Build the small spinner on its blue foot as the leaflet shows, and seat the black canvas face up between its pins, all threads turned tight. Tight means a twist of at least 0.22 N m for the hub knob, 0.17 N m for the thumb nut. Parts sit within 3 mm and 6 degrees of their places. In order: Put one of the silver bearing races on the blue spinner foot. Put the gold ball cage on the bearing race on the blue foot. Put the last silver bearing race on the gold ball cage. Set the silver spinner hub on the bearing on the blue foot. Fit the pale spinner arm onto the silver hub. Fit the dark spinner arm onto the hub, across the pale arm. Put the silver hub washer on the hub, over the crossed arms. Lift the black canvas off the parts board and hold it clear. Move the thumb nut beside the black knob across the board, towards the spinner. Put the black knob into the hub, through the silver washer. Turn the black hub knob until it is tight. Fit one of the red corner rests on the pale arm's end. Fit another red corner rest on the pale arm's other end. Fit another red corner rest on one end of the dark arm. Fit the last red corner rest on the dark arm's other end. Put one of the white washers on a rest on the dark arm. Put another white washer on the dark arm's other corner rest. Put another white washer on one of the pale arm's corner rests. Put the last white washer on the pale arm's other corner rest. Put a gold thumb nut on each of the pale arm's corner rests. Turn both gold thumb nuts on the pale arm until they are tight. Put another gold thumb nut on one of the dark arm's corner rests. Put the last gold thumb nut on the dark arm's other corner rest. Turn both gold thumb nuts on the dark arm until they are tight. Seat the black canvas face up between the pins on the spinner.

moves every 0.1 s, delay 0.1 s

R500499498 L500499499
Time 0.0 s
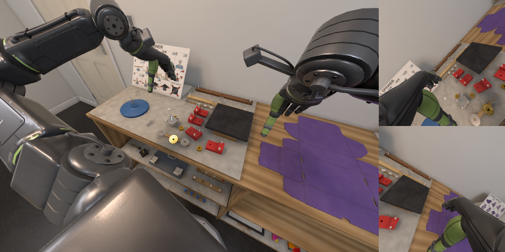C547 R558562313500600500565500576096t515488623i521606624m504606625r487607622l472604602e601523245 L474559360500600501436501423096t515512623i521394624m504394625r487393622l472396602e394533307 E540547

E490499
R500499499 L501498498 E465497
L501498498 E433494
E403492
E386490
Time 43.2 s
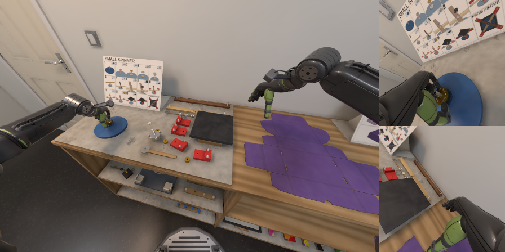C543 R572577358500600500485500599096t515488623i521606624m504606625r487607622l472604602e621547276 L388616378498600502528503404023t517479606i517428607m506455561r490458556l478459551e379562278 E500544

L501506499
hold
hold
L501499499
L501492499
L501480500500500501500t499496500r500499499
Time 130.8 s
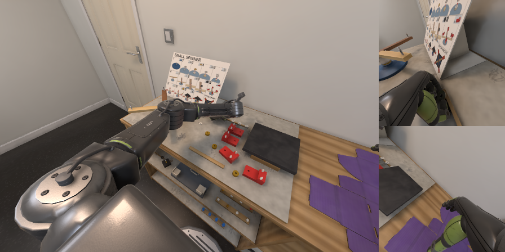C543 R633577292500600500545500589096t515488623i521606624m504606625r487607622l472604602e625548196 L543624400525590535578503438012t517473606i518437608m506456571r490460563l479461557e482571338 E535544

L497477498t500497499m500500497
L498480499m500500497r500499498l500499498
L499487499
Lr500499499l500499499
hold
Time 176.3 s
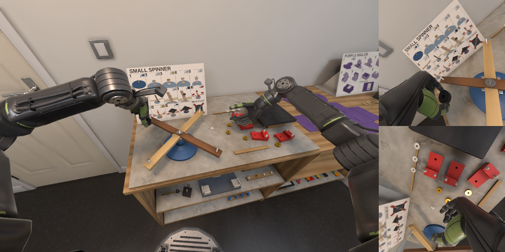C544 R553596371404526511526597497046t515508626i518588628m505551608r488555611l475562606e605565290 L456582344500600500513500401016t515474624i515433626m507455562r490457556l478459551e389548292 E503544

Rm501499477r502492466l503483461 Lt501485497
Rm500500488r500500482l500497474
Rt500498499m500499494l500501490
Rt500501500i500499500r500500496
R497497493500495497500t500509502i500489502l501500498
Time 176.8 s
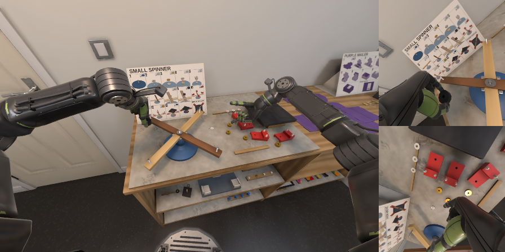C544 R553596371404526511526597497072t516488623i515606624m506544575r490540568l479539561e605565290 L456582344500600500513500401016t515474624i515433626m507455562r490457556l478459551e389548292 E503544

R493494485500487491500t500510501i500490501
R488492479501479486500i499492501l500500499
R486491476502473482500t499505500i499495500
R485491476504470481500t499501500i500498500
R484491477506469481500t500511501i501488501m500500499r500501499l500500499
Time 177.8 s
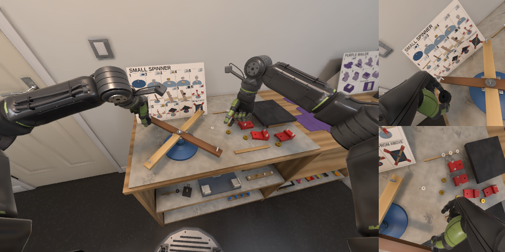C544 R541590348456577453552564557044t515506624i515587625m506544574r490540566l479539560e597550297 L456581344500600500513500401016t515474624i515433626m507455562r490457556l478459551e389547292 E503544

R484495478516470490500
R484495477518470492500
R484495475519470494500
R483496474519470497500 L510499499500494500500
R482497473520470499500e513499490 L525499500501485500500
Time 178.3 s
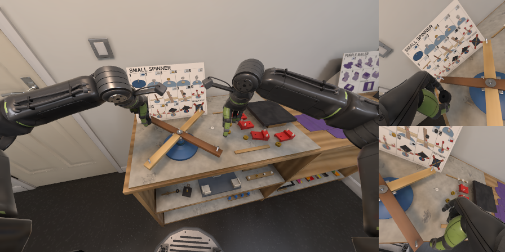C544 R534588337495595469515532594050t515502625i515591626m506544574r490540566l479539560e600546295 L456581344500600500514500401016t515474624i515433626m507455562r490457556l478459551e389548292 E503544

R481500473519471501500 L538500501501476500500
R480503473518472503500 L544501501501468500500e562479537
R480507479513479503500 L545506500500465501500e567470530
R481510488507488502500 L545508500501464501500e571469522
R485509495502495501500 L538512500501470500500e563480514
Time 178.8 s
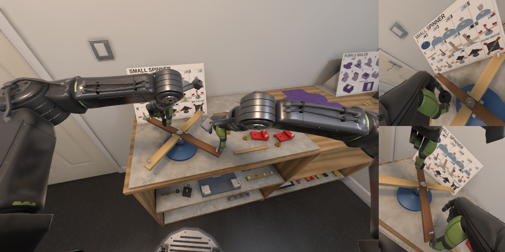C543 R523591326500600499469501595050t515502625i515591626m506544574r490540566l479539560e606550290 L477584345500600501562501422016t515474624i515433626m507455562r490457556l478459551e414540308 E503544

R493504499 L528514500501482500500e544490507
L516511499501492500500e525496503
Le509498501
L500499499500499499500
hold
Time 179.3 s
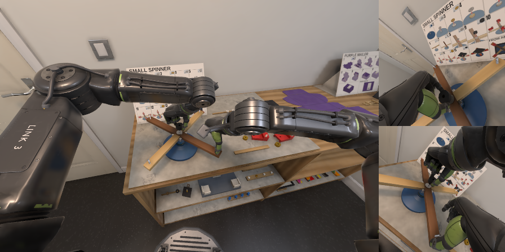C544 R520593325500600500467500594050t515502625i515591626m506544574r490540566l479539560e604551292 L488589345499600502579502439016t515474624i515433626m507455562r490457556l478459551e435534312 E503544

R499499499
hold
R499501499 L499500499t502485496i502514496
R498508499501500500500 L497505499499501499500e496499499
R497515499 L496508499499501498500e495499499
R497517499 L497507499500500498500e497498499
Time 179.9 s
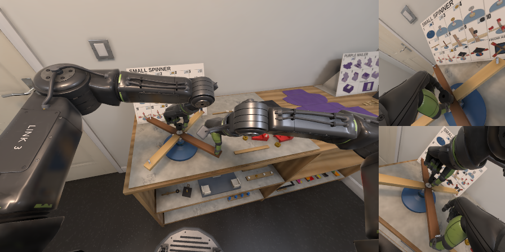C544 R520595325500600500467500594050t515502625i515591626m506544574r490540566l479539560e604552292 L488591346500600501579501439016t515474624i515433625m507455562r490457556l478459551e435534312 E503544

R498516499 L498506500e501496499
R499514499 L499505499e502496499
R500510499 L500503499e503496499
R500506499 L500502499e503495499
R500503499 L499501499e503495499
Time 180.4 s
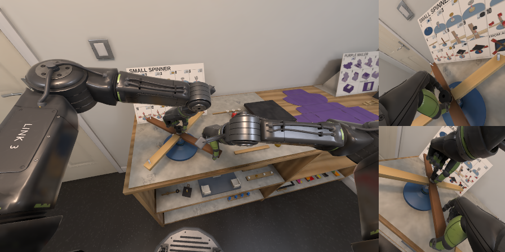C544 R519603325500600500467500594050t515502625i515591626m506544574r490540566l479539560e604557292 L488594346502600501579499439015t516474624i515433625m507455562r490457556l478459551e435531311 E503544

L499501499e501496499
Le501500500
hold
hold
L499500499t501483495i503517495m500500501
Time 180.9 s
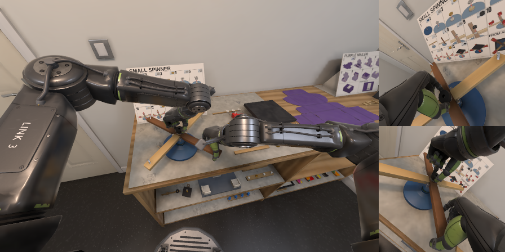C544 R519604325500600500467500594050t515502625i515591626m506544574r490540566l479539560e604558292 L487595346502600501579499439015t516474624i515433625m507455562r490457556l478459551e435530311 E503544

L499501499t501477492i504523492
L499501499t501476492i504524492
L499501499t502475492i504524492
Lt502475492
hold
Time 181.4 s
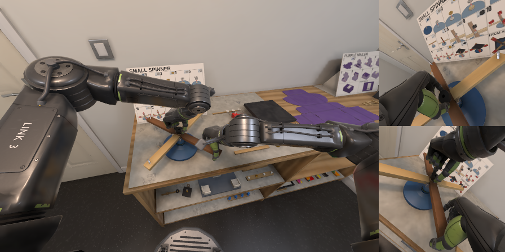C544 R519604325500600500467500594050t515502625i515591626m506544574r490540566l479539560e604558292 L487596346502600501579499439015t515474624i515433625m507455563r490457556l478459551e435530311 E503544

hold
hold
L499500499500508500500
L499500499500519500500
L499500500500531500500
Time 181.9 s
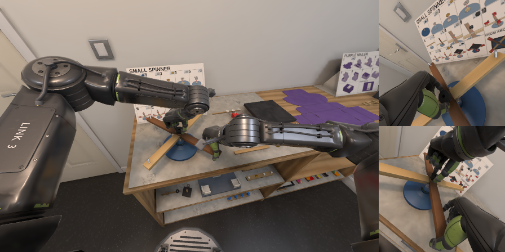C543 R519604326500600500467500594050t515502625i515591626m506544574r490540566l479539560e604558292 L487596346501600501574500432015t515474624i516433625m507455563r490457556l478459551e434530311 E503544

L499500500500542500500e465496491
L499500500500551499500
L499500500500556499500
L499500500500554500500e453509483
L499500500501551500500e463505483
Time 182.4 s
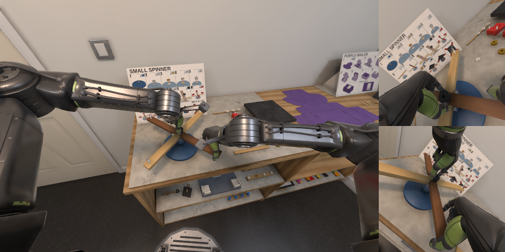C543 R520604326500600500467500594050t515502625i515591626m506544574r490540566l479539560e604558292 L487596346501600500495500400015t516474624i516433625m507455563r490457556l478459551e414531306 E503544

L500500499500545499500
L500500499500540499500e481507490
L500500500500536499500
L500500499500535500500
L500500499500535500500e495523503
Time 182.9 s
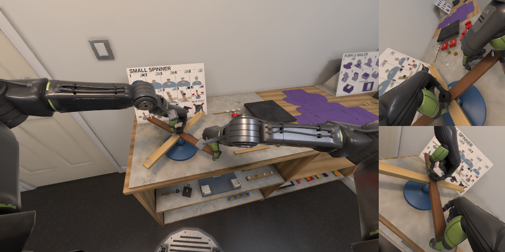C543 R520604326500600500467500594050t515502625i515591626m506544574r490540566l479539560e604558292 L488596346501600499426500433015t516474624i516433625m507455563r490457556l478459551e401534300 E503544

L501500500500535500500e499534507
L501500499500537500500e506544511
L501500499500543500500e516549515
L500500499500548500500e529538518
L500500499500549500500
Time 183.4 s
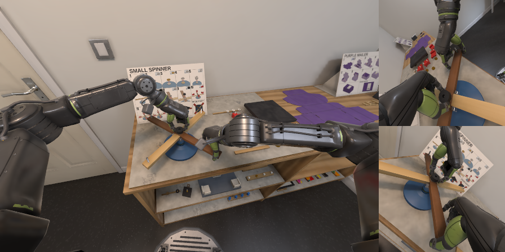C543 R520604326500600500467500594050t515502625i515591626m506544574r490540566l479539560e604557292 L488595346500600499400500499015t516473624i516433625m507455563r490457556l478459551e403552304 E503544

L500500499500548500500
L500500498500534500500
hold
L500500498501503501500
hold
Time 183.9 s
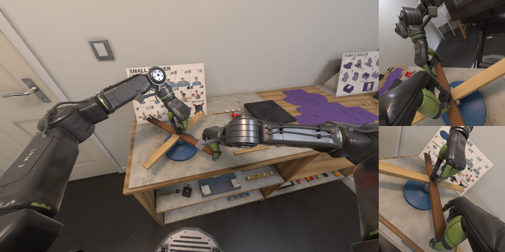C544 R519605325500600500467500594050t515502625i515591626m506544574r490540566l479539560e604558292 L488596346500600499416501554015t516473624i516433626m507455563r490457556l478459551e418559310 E503544

hold
Lt501478493i503522493
L499500499501498500500t500490498i501510498
L499500499501492499500t500501500i500499500
L498501499500485500500t500503500i500498500
L498502499500473500500t500504500i500496500e476497490
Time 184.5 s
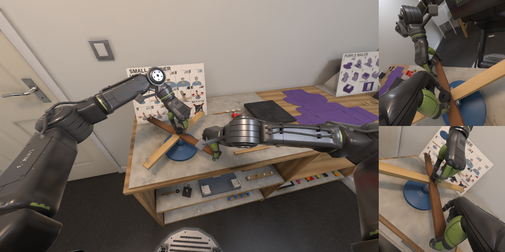C544 R519605325500600500467500594050t515502625i515591626m506544574r490540566l479539560e604558292 L488596346500600500413500550016t515475624i515432626m507455563r490457556l478459551e416559310 E503544

L499501499500462500500t501507500i500493500m500501504r500501502l500501502
L499499498501457500500t500507500i500493499m500502507r500502506l500501503
L499498498501454500500t500504500i500496499m500502507r500501504
L500498498500455499500i500499500m499500506r500503504l501502503
L500498499500457499500t500499500i500501500m499500504r500502504l501502503
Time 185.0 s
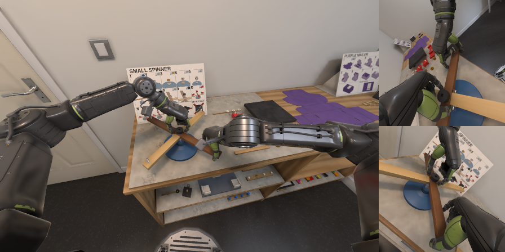C544 R520604325500600500467500594050t515502625i515591626m506544574r490540566l479539560e604558292 L487597346499600501401499484027t515482624i515423625m507457569r490458560l478460554e402556303 E503544

L500499499500458500500l501501503
L501499499500457500500m500500502
L501499499500456500500r500500502l500500502
L501499500500453500500
L501499500500449500500
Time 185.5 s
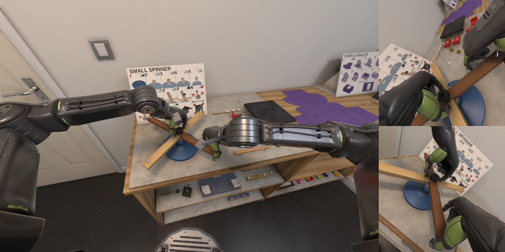C543 R520604326500600500467500594050t515502625i515591626m506544574r490540566l479539560e604558292 L487597346500600500444500417026t515482624i515424625m506457574r490460564l479461558e400550302 E503544

L500499499500448500500r500499501l500500501
L500499499500447500500
L500499499500447500500e547491517
L501500499499448501500e550476513
L500498499499451501500e547466507
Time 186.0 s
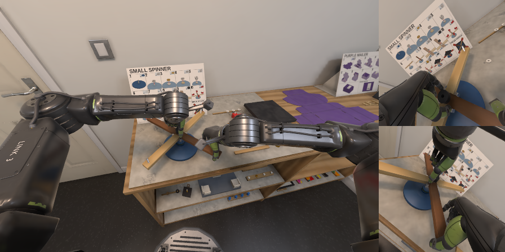C544 R520604326500600500467500594050t515502625i515591626m506544574r490540566l479539560e604557292 L487597346502600501536500407026t515482624i515424625m506457574r490460566l478461559e420547311 E503544

L499497499500457501500e542466502
L499499498500473501500e526478499
L499499499500490500500
L499499499
hold
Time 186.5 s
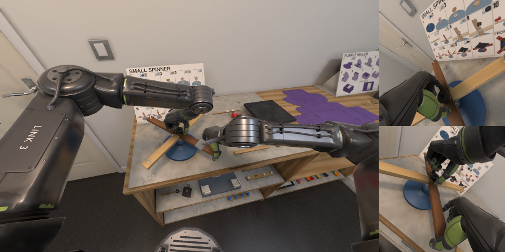C544 R519604325500600500467500594050t515502625i515591626m506544574r490540566l479539560e604558292 L487597346500600501583500444026t515482624i515424625m506457574r490460566l478461559e436535313 E503544

Lt500496500i500504500
hold
L500499499500501500500t500496500i500504500
L499499499500502500500t499496500i499504500
L499499499500502500500t499496500
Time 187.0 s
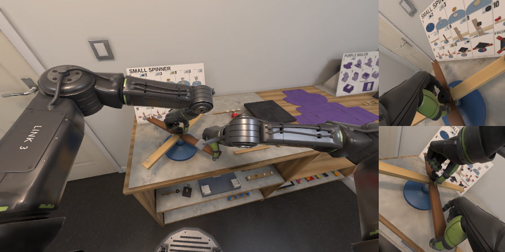C544 R519604325500600500467500594050t515502625i515591626m506544574r490540566l479539560e604558292 L488597346500600501583500444021t516478624i516428625m506457574r490460566l478461559e436535313 E503544

L499499499500507500500t500496500i500504500e497494498
L499499499500514500500t500501500i500504500e492486495
L499499499500525500500i500505500
L499499499500535500500t500496499i501503499
L499499499500544499500t501486497i502511497m500500498r500500498l501499498
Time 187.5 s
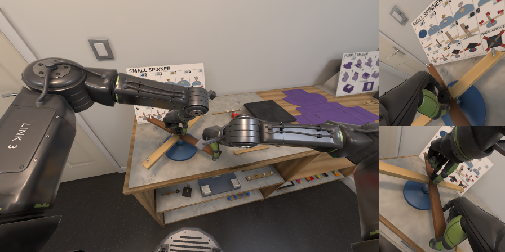C544 R519604325500600500467500594050t515502625i515591626m506544574r490540566l479539560e604558292 L487597346500600500568500427018t515477624i515432626m506457574r490460566l478461559e432531311 E503544

L499499499500550499500t501477494i503520494m500500497r500500497
L499499499500552499500t501475492i503523492m500500497r500500497l501499497
L500499499500552500500t501476493m500500497r500500497e456510484
L500499499501548500500i504523492m500500497r500500497l500500498
L499499499500545499500m500500497r500500497l500500498
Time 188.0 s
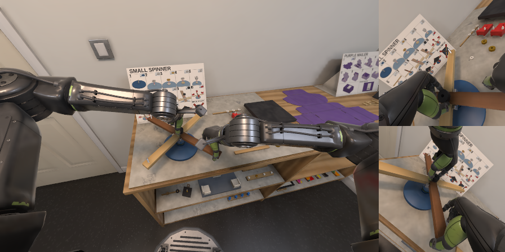C544 R520604325500600500467500594050t515502625i515591626m506544574r490540566l479539560e604558292 L488597346500600500484500401014t516474624i515433625m506457571r490460563l479460556e410534304 E503544

L499499499500542499500m500500497r500500497l500500498e479508489
L500499499500538499500
L500499499500536500500i503524492m500500497r500499497l500499498
L500499500500536500500
L500498500500537500500m500500497l500499498e501531506
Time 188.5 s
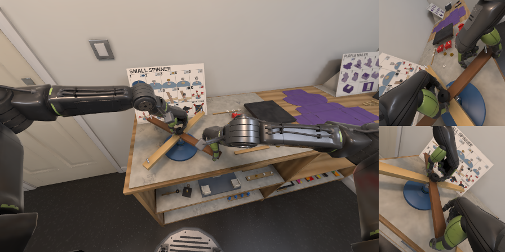C544 R520605325500600500467500594050t515502625i515591626m506544574r490540566l479539560e604558292 L488597346500600500420500440014t515473624i515432625m506456566r490459559l479460554e400539300 E503544

L500498499500538500500m500499498r499499498e509541511
L500499499500542500500
L499499499500547500500
L500499498501548500500
L500499498501544500500
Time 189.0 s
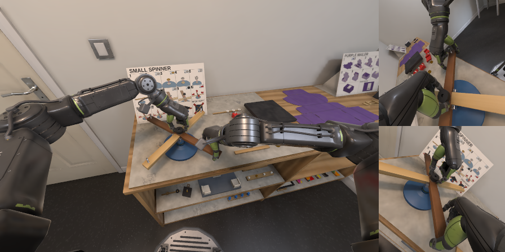C544 R520604325500600500467500594050t515502625i515591626m506544574r490540566l479539560e604557292 L487597346500600500401500512014t515473624i515432625m506456563r490458556l478459552e406554305 E503544

L499499498500530500500
L499499498500513500500
hold
hold
Lt503480494i504522493m500499499r500499500l500499499
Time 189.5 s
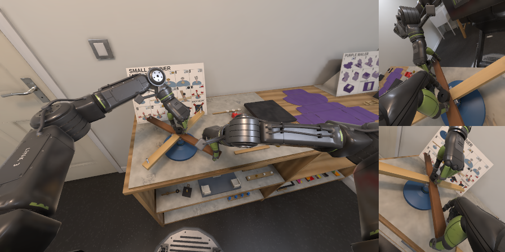C544 R519604325500600500467500594050t515502625i515591626m506544574r490540566l479539560e604557292 L487597345501600500416501554014t515473624i515432625m506456563r490458556l478459551e416556310 E503544

L499499499500498500500t501491498i501510498
L499499499500492500500t500501500i500499500m500501500r500501500l500500501
L499499499500483501500t500503500i500497500m500501501r500501500l500501501
L499498499500469501500t501504500i500496500e475493489
R499499499 L499498499500459500500t501508500i500493500m500500504r500501502l501501502
